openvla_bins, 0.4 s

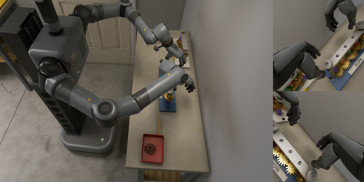R 241 -18 1045, -1 58 81, 97 -19 14, 51, tips 18 15 123, 27 83 125, 6 83 125, -16 83 121. L 220 -157 1144, -1 58 82, -94 -28 19, 55, tips 17 -11 123, 27 -83 125, 6 -83 124, -16 -83 121. Base. Camera 981, 0 -57 -82

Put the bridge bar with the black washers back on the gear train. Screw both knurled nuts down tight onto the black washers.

111 140 120 128 128 128 147 128 122 129 128 128 128 128 128 128 128 128 128 128 128 128 128 128 128 147 128 128 128 128 128 128 128 128 128 128 128 128 128 128 128
